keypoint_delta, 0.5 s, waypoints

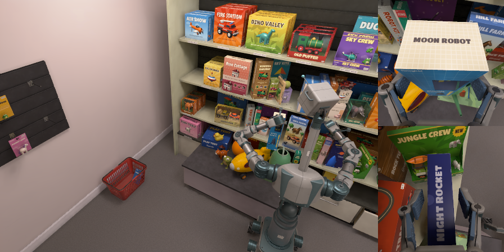R 1268 1257 1478, 63 74 -23, -33 0 -94, 60. L 738 1110 1602, 33 57 76, 92 -1 -39, 92. Base. Camera 2153, 0 59 81, 100 0 0

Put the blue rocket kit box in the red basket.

R499500500 L500499499495500503505500499 B500500500
